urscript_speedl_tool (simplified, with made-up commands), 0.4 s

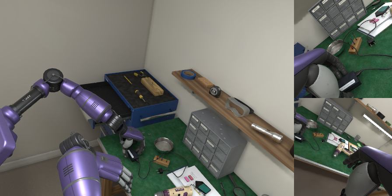R -56 1030 790, 0 100 0, 97 0 24, 168, tips 26 -18 216, 37 182 218, 7 183 219, -22 184 213, -49 181 180. L 78 1258 1245, 0 100 -1, -87 0 -50, 67, tips 27 -34 218, 42 -127 219, 11 -127 219, -17 -70 116, -38 -68 105. Camera 1290, 8 53 84, 99 -14 0

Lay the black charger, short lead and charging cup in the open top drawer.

right: speedl(in_tool([0.000, 0.000, 0.000, 0.00, 0.00, 0.00]), a=5)
right: rq_move(0)
right: set_thumb([0.000, 0.000, 0.000])
right: set_index([0.000, 0.000, 0.000])
right: set_middle([0.000, 0.000, 0.000])
right: set_ring([0.000, 0.000, 0.000])
right: set_little([0.000, 0.000, 0.000])
left: speedl(in_tool([0.001, 0.000, 0.004, 0.00, 0.00, 0.00]), a=5)
left: rq_move(176)
left: set_thumb([-0.002, -0.015, 0.000])
left: set_index([0.000, 0.017, 0.000])
left: set_middle([0.000, 0.017, 0.000])
left: set_ring([0.000, 0.000, 0.000])
left: set_little([0.000, 0.000, 0.000])
